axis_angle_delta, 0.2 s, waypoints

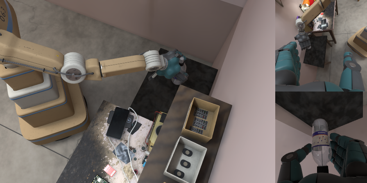R 825 -401 128, 67 7 -74, -10 99 0, 55, tips 0 -41 179, 43 40 183, 14 40 183, -14 40 183, -43 40 183. L 636 -55 403, -10 -67 -73, -74 54 -40, 156, tips 0 97 180, 43 -93 183, 14 -93 183, -14 -93 183, -43 -93 183. Camera 394 -917 1188, 15 40 -90, 94 -34 1

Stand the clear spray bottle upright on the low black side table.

right position: 0.0 0.0 -2.0; rotation: -0.31 0.20 -0.93 0.6; gripper: 4.2; thumb: 0.0 1.4 -0.3; index: 0.0 -0.7 -0.1; middle: 0.0 -0.8 -0.1; ring: 0.0 -0.7 -0.1; little: 0.0 -0.7 -0.1
left position: 0.0 0.0 -2.0; rotation: -0.79 -0.60 -0.11 0.1
